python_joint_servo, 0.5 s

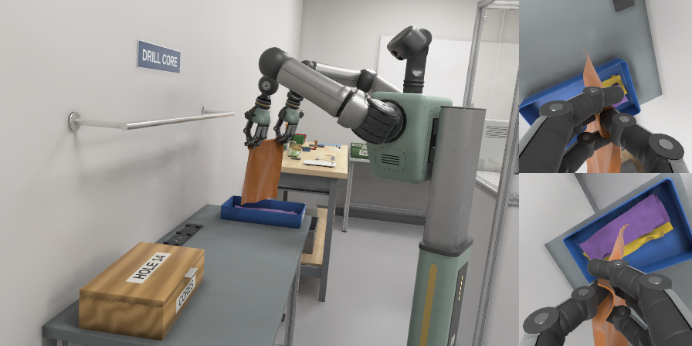R joints 116 23 -101 85 -84 10 -30, 636 -117 344, 27 1 -96, -96 -3 -27, 0, tips 0 -6 144, 23 -6 144, 0 10 149, -23 -5 144. L joints 117 20 -102 86 -83 12 -23, 629 97 341, 26 0 -97, 97 3 26, 0, tips 0 3 144, 23 7 143, 0 -12 150, -23 2 144. Torso joints 783. Base. Camera -461 1489 534, 59 -79 -17, -79 -61 7
right.servo_j([2.030, 0.397, -1.756, 1.487, -1.465, 0.182, -0.515])
right.gripper.move(0.000)
right.move_thumb(0.000, -0.006, 0.144)
right.move_index(0.023, -0.006, 0.144)
right.move_middle(0.000, 0.010, 0.149)
right.move_ring(-0.023, -0.005, 0.144)
left.servo_j([2.050, 0.350, -1.788, 1.496, -1.446, 0.206, -0.406])
left.gripper.move(0.000)
left.move_thumb(0.000, 0.003, 0.144)
left.move_index(0.023, 0.007, 0.143)
left.move_middle(0.000, -0.012, 0.150)
left.move_ring(-0.023, 0.002, 0.144)
torso.move(0.783)
base.move(0.000, 0.000, 0.000)

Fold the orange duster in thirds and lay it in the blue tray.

right.servo_j([2.033, 0.398, -1.752, 1.498, -1.468, 0.181, -0.505])
right.move_thumb(0.000, 0.006, 0.138)
right.move_index(0.023, -0.006, 0.143)
right.move_middle(0.000, -0.005, 0.144)
right.move_ring(-0.023, -0.005, 0.143)
left.servo_j([2.053, 0.359, -1.784, 1.511, -1.447, 0.204, -0.400])
left.move_thumb(0.000, -0.008, 0.138)
left.move_index(0.023, 0.006, 0.143)
left.move_middle(0.000, 0.004, 0.143)
left.move_ring(-0.023, 0.003, 0.143)
base.move(0.071, -0.053, -0.159)
